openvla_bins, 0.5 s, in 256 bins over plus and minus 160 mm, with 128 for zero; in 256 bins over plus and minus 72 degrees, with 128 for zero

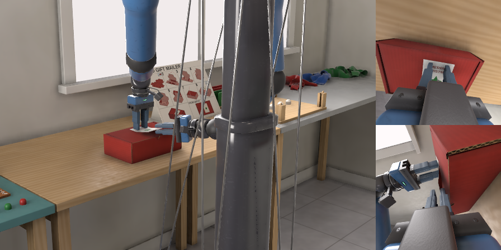R -107 13 2050, -94 0 34, 7 98 20, 12. L -183 2 2121, -3 95 30, 71 -19 68, 29. Base. Camera 675, 1 -96 -27

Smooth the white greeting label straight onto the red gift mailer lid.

195 111 95 128 146 133 142 141 121 111 128 128 128 81 128 128 128
